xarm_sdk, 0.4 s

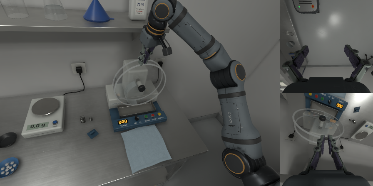R 306 -657 421, 4 -28 -96, 96 28 -4, 11. L 401 337 252, 0 0 -100, 0 100 0, 106. Camera 519 -173 721, -31 -66 -68, -94 31 12
right.set_servo_cartesian([305.5, -657.1, 421.4, -177.8, 16.4, 106.9])
right.set_gripper_position(87)
left.set_servo_cartesian([401.5, 337.0, 251.9, -180.0, -0.1, 180.0])
left.set_gripper_position(850)

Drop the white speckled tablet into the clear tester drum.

right.set_servo_cartesian([278.4, -705.9, 412.1, -180.2, 20.1, 104.9])
right.set_gripper_position(73)
left.set_servo_cartesian([401.3, 335.9, 252.2, -180.0, -0.1, 180.0])
